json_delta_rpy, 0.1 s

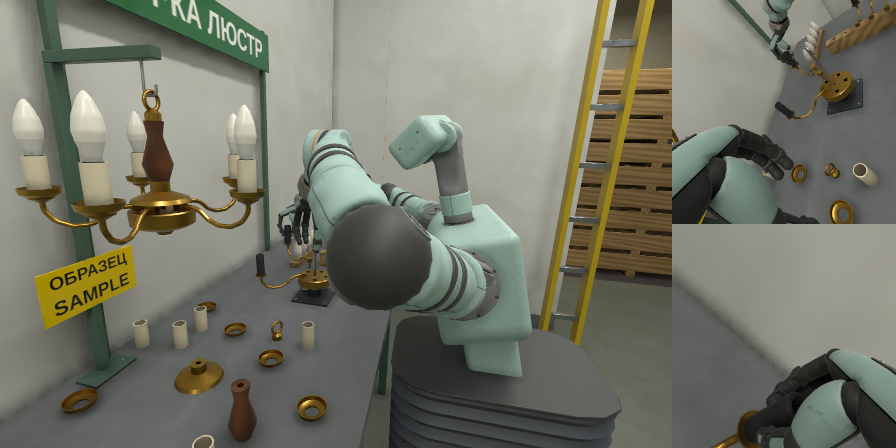R 621 -304 178, 2 2 -100, 99 -14 2, 17, tips 12 23 104, 20 51 106, 5 53 105. L 378 164 302, 0 0 -100, -71 70 0, 46, tips 13 -10 105, 20 -69 105, 5 -69 105. Base. Camera 170 772 498, 24 -94 -24, -97 -25 2

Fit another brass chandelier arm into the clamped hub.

{"right": {"rotation": {"roll": 0.2, "pitch": 0.0, "yaw": 0.2}, "grip": 0.02}, "left": {"grip": 0.58}}
